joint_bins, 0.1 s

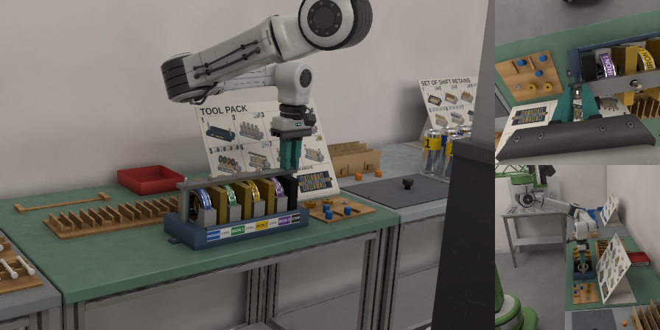R joints -27 67 97 105 -66 -90 -79, 680 -206 150, 0 0 -100, 0 100 0, 19. Torso joints 586. Base. Camera -594 866 584, 78 -57 -26, -58 -81 5

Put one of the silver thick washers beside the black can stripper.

128 128 128 128 128 128 128 93 128 128 128 128
